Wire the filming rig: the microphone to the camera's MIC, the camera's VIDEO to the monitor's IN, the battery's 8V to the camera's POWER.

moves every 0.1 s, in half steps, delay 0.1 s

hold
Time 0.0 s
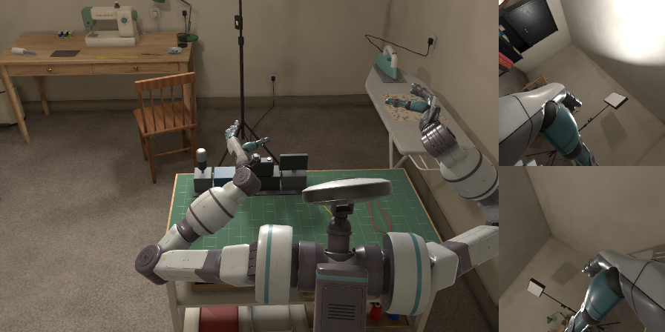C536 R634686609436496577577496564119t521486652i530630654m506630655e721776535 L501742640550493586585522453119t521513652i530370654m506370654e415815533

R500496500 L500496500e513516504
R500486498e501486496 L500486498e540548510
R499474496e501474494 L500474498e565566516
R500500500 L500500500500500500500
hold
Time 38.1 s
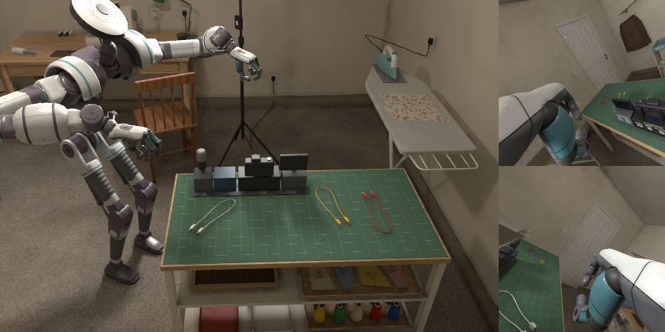C536 R408741597544589485584454471010t524537633i526579635m509555593e249702589 L505734744530593481420536549009t524463633i526421635m508446593e441740869

B503543439
B503543438
B503543438
B503543438
B503543438
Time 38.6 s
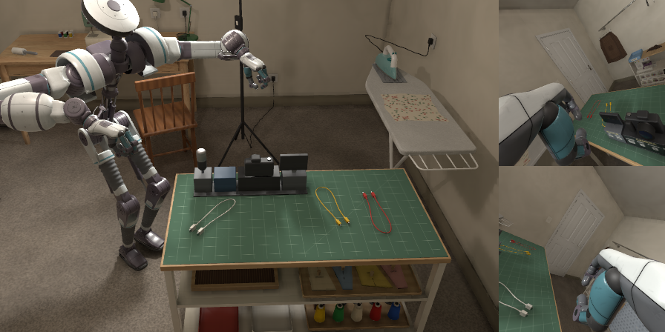C536 R389741599540589477577454455010t524537633i526579635m509555593e230702625 L513734724526593476431536563009t524463633i526421635m508446593e477740858

B503543438
B502543438
B502543439
B503542440
B503541441
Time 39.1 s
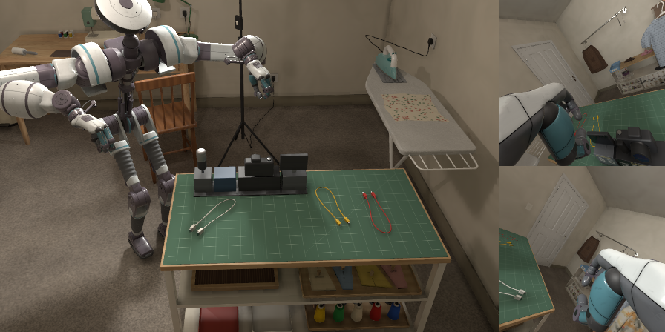C536 R366741606533589468564454438010t524537633i526579635m509555593e218702666 L516734698519593470448536578009t524463633i526421635m508446593e511740839

B503540442
B502539444
B502538445
B502537447
B502536448
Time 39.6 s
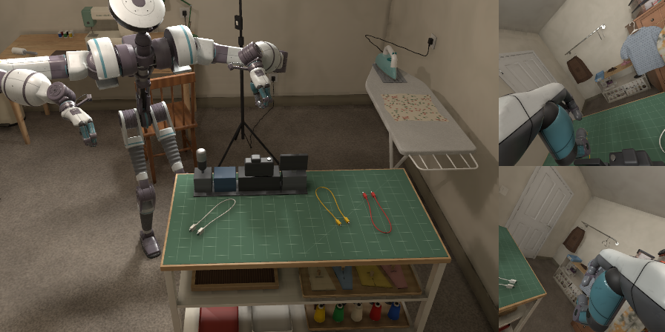C536 R349741616526589462550454427010t524537633i526579635m509555593e216702705 L514734676513593467465536587009t524463633i526421635m508446593e537740815

B502535451
B502533452
B502531455
B501530457
B501528460
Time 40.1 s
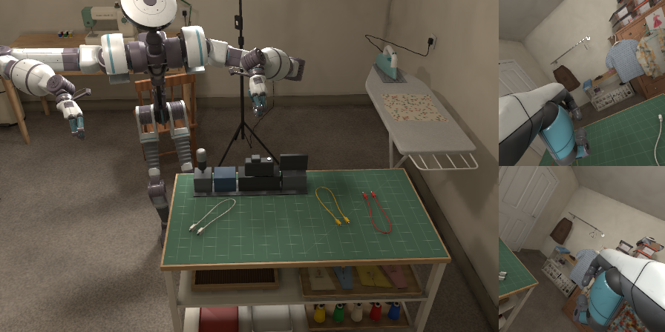C536 R335741628519589458536454419010t524537633i526579635m509555593e220702738 L509734658507593465481536591009t524463633i526421635m508446593e556740791

B501526463
B501524466
B501522469
B501520471
B500517475
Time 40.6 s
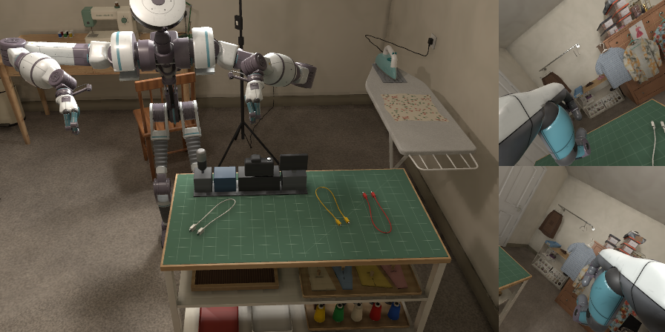C536 R328741637514589456527454415010t524537633i526579635m509555593e227702762 L504734646503593464492536593009t524463633i526421635m508446593e567740771

B500515478
B500513482
B500511484
B500509488
B500506491
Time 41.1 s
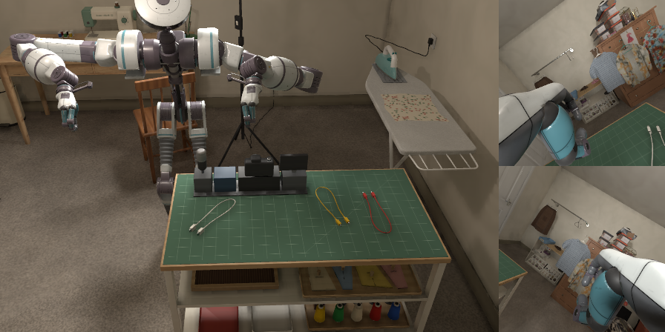C536 R323741644510589455519454413010t524537633i526579635m509555593e232703775 L499734638500593464500536593009t524463633i526421635m508446593e572740759

B500504495
hold
B501501500
B501503500
B501506500
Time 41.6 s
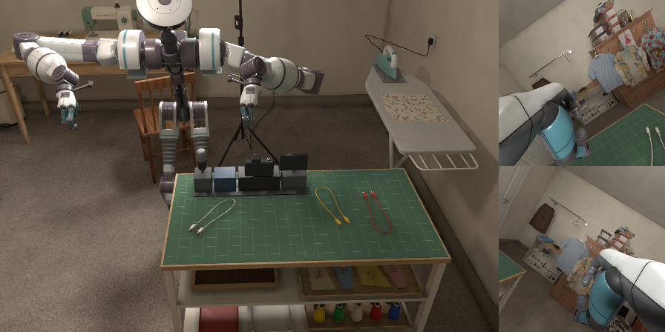C536 R322741645509589455518454413010t524537633i526579635m509555593e234703778 L498734637499593464501536593009t524463633i526421635m508446593e573740756

B500508500
B501510501
B501512501
B502514500
B502516500
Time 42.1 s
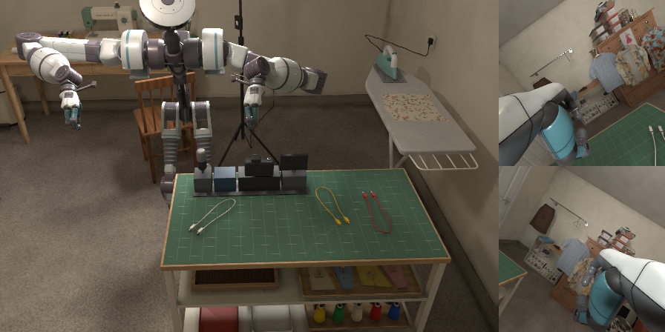C536 R326741645509589455518454413010t524537633i526579635m509555593e238703777 L503734637499593464501536593009t524463633i526421635m508446593e577740756

B502519501
B502521501
B502523501
B502524501
B502526501
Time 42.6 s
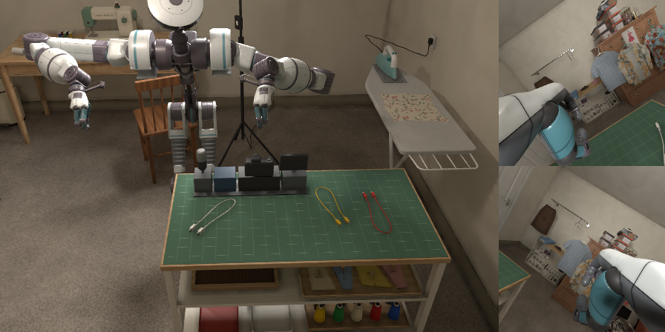C536 R335741644509589455518454413010t524537633i526579635m509555593e248703776 L511734636499593464501536593009t524463633i526421635m508446593e587740755

B503527501
B503529501
B503531501
B503533501
B504534501
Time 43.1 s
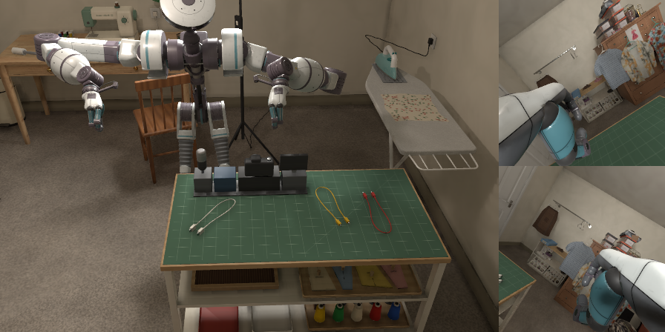C536 R351742643510589455518454413010t524537633i526579635m509555593e262703775 L527734635499593464501536593009t524463633i526421635m508446593e602740755

B504535501
B504537501
B503538501
B503539502
B504540502
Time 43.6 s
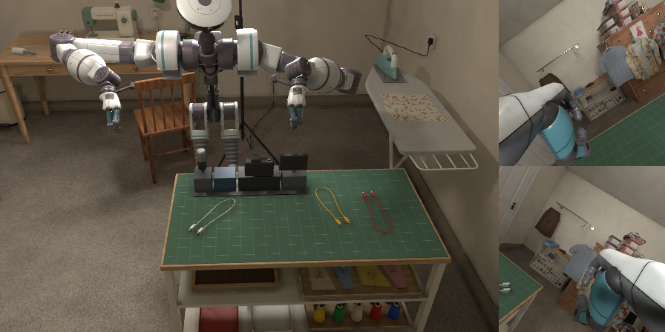C536 R370742641510589455519454413010t524537633i526579635m509555593e281703773 L546734634500593464500536593009t524463633i526421635m508446593e620740755

B504541502
B504541501
B504542501
B505543501
B505543502
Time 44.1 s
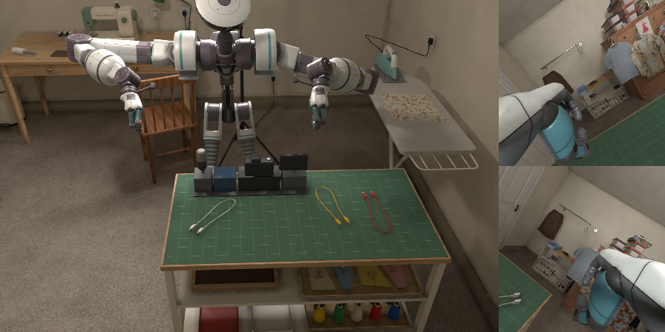C536 R392742640510589455519454413010t524537633i526579635m509555593e301703771 L568734634500593464500536593009t524463633i526421635m508446593e641740755

B504543502
B504543502
B504544501
B504544501
B504544501
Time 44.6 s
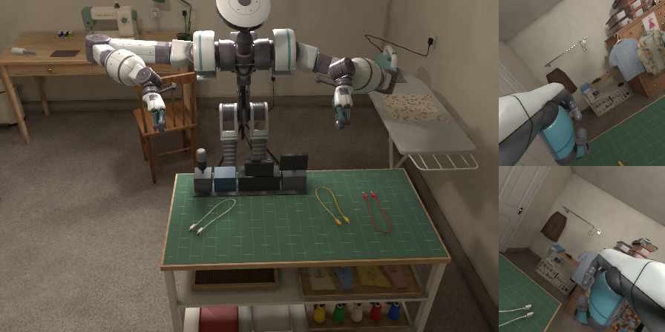C536 R415741638510589455520454413010t524537633i526579635m509555593e324703769 L591734633500593464499536593009t524463633i526421635m508446593e663740755

B505543502
B505543502
B504542502
B504542501
B504541501
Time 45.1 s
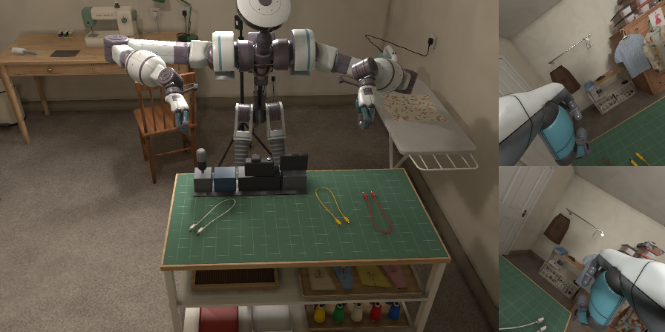C536 R436741637510589455520454414010t524537633i526579635m509555593e346703767 L612734633500593464499536593009t524463633i526421635m508446593e686740754

B504540501
B504539502
B504538502
B504537502
B503536501
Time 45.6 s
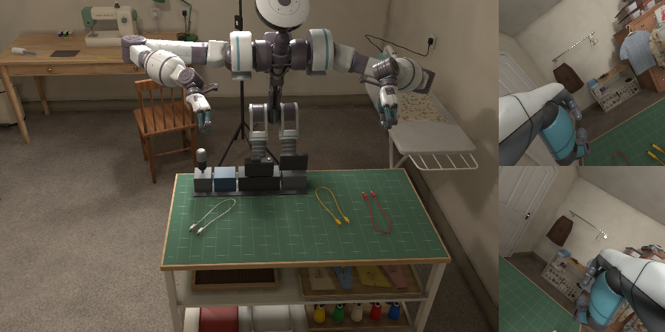C536 R459741635511589455521454414010t524537633i526579635m509555593e366703765 L635734633500593464498536593009t524463633i526421635m508446593e706740755

B503535501
B503534501
B503532501
B503530501
B503528501
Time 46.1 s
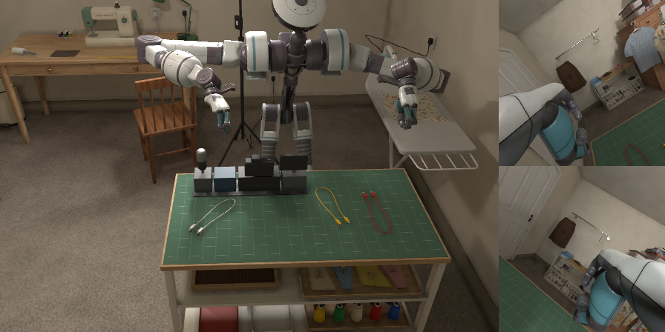C536 R477741635511589455521454414010t524537633i526579635m509555593e384703764 L654734633500593464498536593009t524463633i526421635m508446593e724740755

B503527501
B503525501
B502523501
B502521501
B502520501
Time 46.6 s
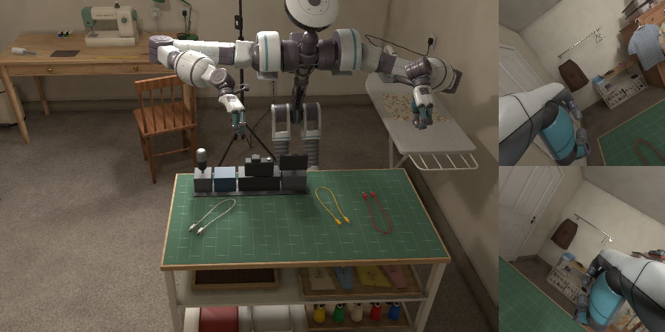C536 R491741634511589455521454414010t524537633i526579635m509555593e398703763 L668734632501593464498536593009t524463633i526421635m508446593e738740755

B502518501
B501515500
B501513500
B501511500
B501509501
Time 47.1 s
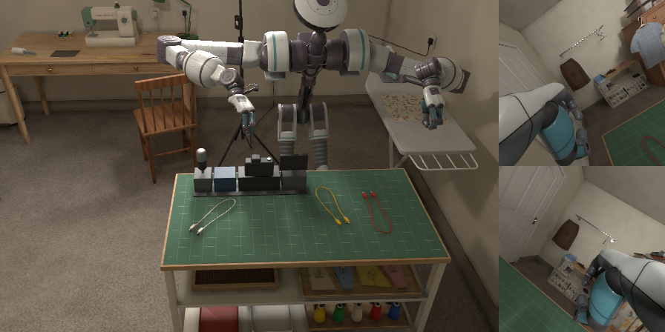C536 R500741634511589455521454414010t524537633i526579635m509555593e406703763 L677734632500593464497536593009t524463633i526421635m508446593e746740755

B501506500
B501504500
hold
hold
hold
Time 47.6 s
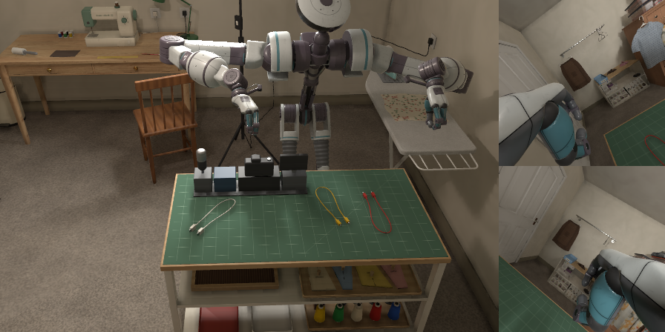C536 R503741633511589455521454414010t524537633i526579635m509555593e409703762 L680734632501593464497536593009t524463633i526421635m508446593e749740755

R509494495 L496518503503506504500
R519488489500502500500 L492540503503514506500
R530482483500504502500 L492564501505522509500
R535476479500506502500 L490574501508526511500
R541474474500506502500 L486586502510530513500
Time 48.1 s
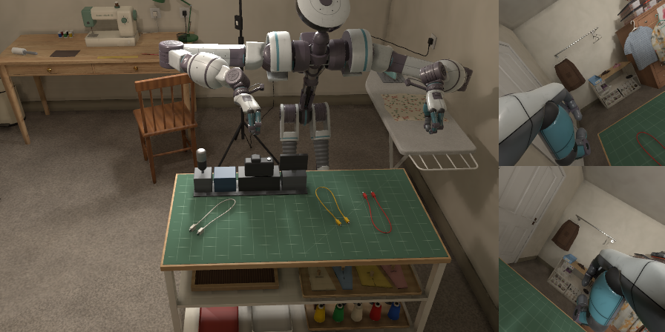C536 R505740632511589455521454414010t524537633i526579635m509555593e409708757 L678739633496594466502534594009t524463633i526421635m508446593e750739760

R542472471500506502500 L482594503510532513500
R546472471500506502500 L482600501510534515500
R546470471502506502500 L482600501510534515500
R548470470500506502500 L482600501512534512500
R546468471501506504500 L480600501514534512500
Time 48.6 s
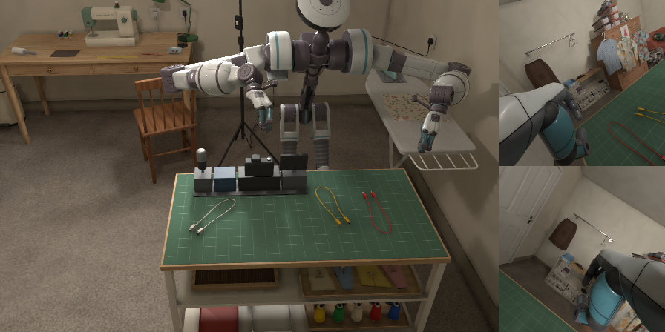C536 R516733626508589455517455413010t524537633i526579635m509555593e415729733 L673762634479595478525527593009t524463633i526421635m508446593e751741766

R546470473501506504500 L478600501514536510500
R544470473500506502500 L480598501514534510500
R541474476500504502500 L482586501513530508500
R535476479500504502500 L484574502513526506500
R526482484500504502500 L486554502509520503500
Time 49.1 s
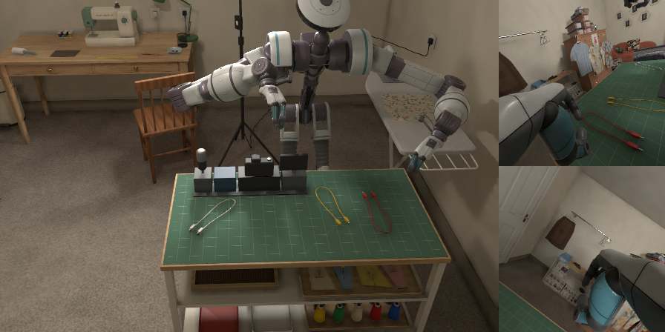C536 R528725618504590456514456411010t524537633i526579635m509555593e427738709 L668789635466594499551519584009t524463633i526421635m508446593e745757760

R519488489 L490540501507514503500
R510494497 L494518501
L498506500
hold
hold
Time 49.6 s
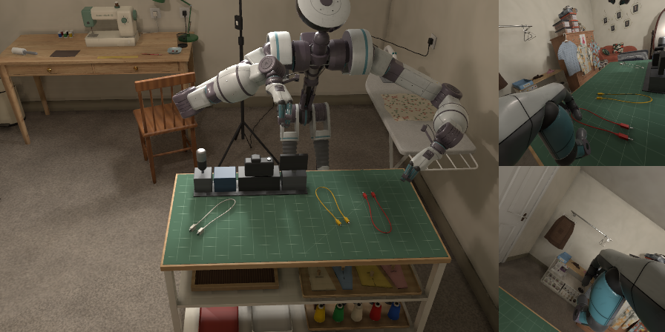C536 R532722615502590456513456411010t524537633i526579635m509555593e433739701 L665798636464593507560517579009t524463633i526421635m508446593e742764756

hold
Re489478508
Re482458513
Re480448515
Re480452517
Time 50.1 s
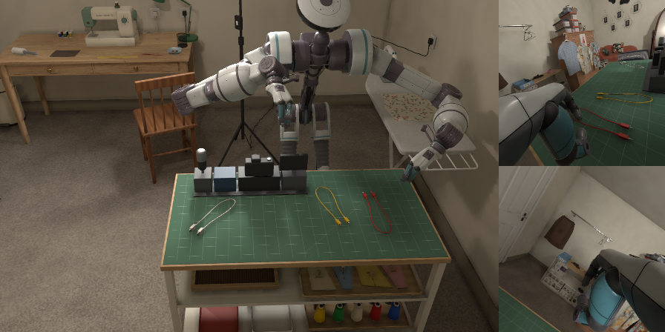C536 R532722615502590456513456411010t524537633i526579635m509555593e431735702 L665798636464593507559517579009t524463633i526421635m508446593e742764756

R500498500e486452514
Re486456514
Re486458514
Re488460514
Re490460514
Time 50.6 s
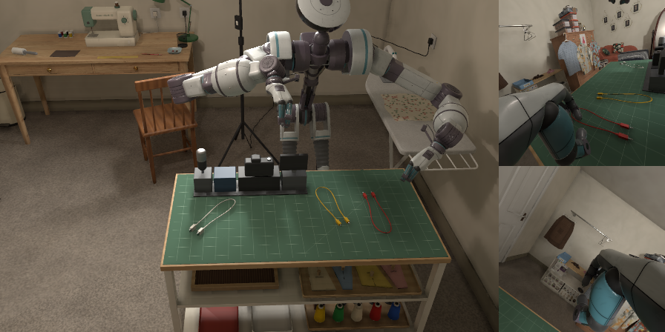C536 R532722615502590456512456411010t524537633i526579635m509555593e427724706 L665798636464593507559517579009t524463633i526421635m508446593e742764756

Re490464514
Re490466514
Re492462513
Re494466511
Re494468511
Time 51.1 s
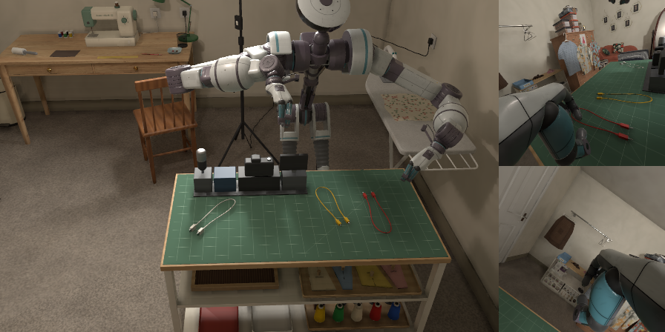C536 R532722615502590456513456411010t524537633i526579635m509555593e425714709 L665798636464593507559517579009t524463633i526421635m508446593e742764756

Re496464511
Re498462510
Re496470511
Re499470508
Re499468508
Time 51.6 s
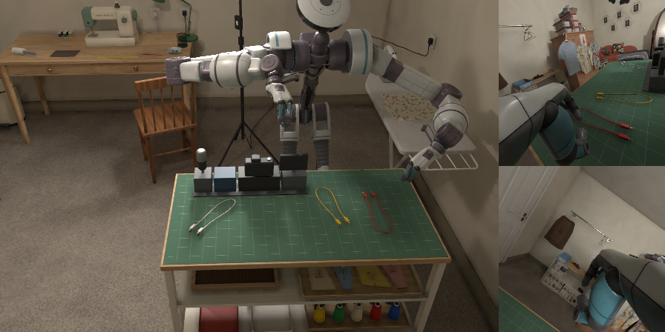C536 R532722615502590456512456411010t524537633i526579635m509555593e424705711 L665798636464593507559517579009t524463633i526421635m508446593e742764756

Re497468509
Re500468510 Le500496500
Re501466510
Re503468508
Re500470510
